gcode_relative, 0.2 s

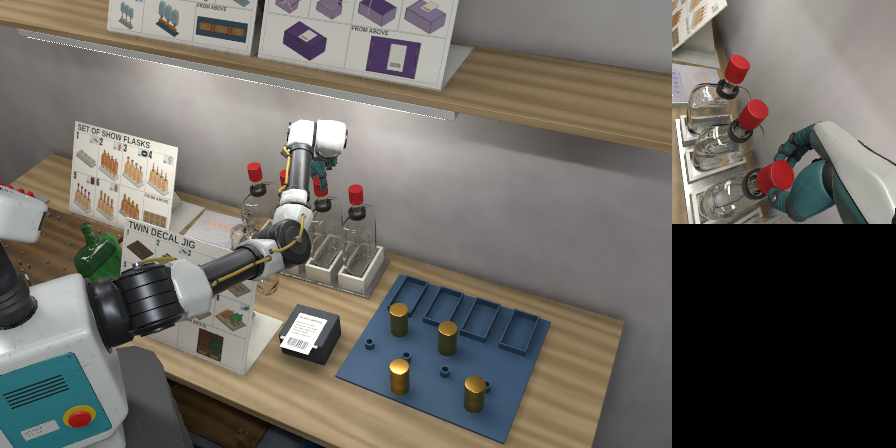R 504 -653 307, 0 0 -100, 99 -10 0, 28, tips 14 24 124, 24 67 126, 6 67 125, -10 40 59, -21 39 54. Base. Camera -814 -246 1328, 72 -24 -65, -38 -92 -8

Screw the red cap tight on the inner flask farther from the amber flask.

G91 G1 X-0.6 Y0.3 Z-0.6 A-0.1 B0.0 C-16.1 S12.9
M100 (thumb) 0.9 5.1 -3.0
M100 (index) -0.1 -2.4 -1.5
M100 (middle) 0.3 -3.6 -1.9
M100 (ring) 0.1 0.5 -1.0
M100 (little) -0.2 0.6 -1.2
